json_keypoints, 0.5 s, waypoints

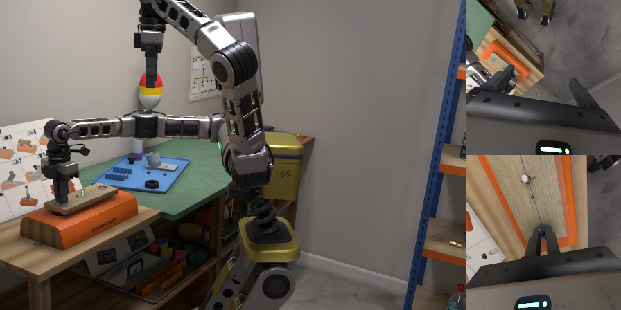R 576 -30 116, -3 -2 -100, -80 59 1, 12. L 308 148 514, 0 0 -100, 0 100 0, 110. Base. Camera 241 1430 696, -11 -95 -28, -99 10 7
{"right": {"points": [579.3, -27.4, 236.0, 588.6, -39.5, 115.9, 563.1, -20.6, 116.2]}, "left": {"points": [308.1, 147.9, 634.1, 308.1, 212.6, 513.9, 308.0, 82.6, 514.3]}, "base": [0.0, 0.0, 0.000]}

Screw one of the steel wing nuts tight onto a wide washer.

{"right": {"points": [578.6, -27.8, 236.0, 601.0, -46.4, 115.9, 551.8, -12.6, 116.3]}, "left": {"points": [308.0, 147.7, 634.1, 307.9, 212.4, 513.9, 307.9, 82.4, 514.3]}, "base": [0.2, 0.1, 0.000]}
